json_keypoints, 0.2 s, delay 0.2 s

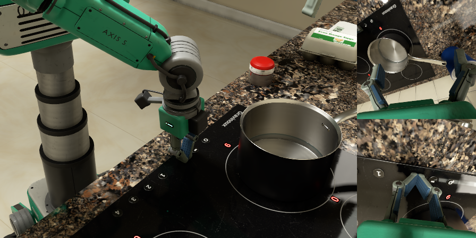R 502 55 16, -3 11 -99, -24 96 12, 0. L 575 329 286, 0 0 -100, 0 100 0, 116. Camera 1001 -357 582, -63 50 -59, 60 80 3
{"right": {"points": [505.9, 41.6, 135.5, 504.5, 45.3, 15.2, 499.7, 64.6, 17.5]}, "left": {"points": [575.7, 328.9, 406.2, 575.4, 396.8, 286.1, 575.5, 260.8, 286.3]}}

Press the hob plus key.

{"right": {"points": [504.9, 41.6, 143.0, 503.6, 45.4, 22.6, 498.8, 64.7, 25.0]}, "left": {"points": [575.6, 329.0, 406.1, 575.4, 397.0, 286.0, 575.4, 261.0, 286.1]}}
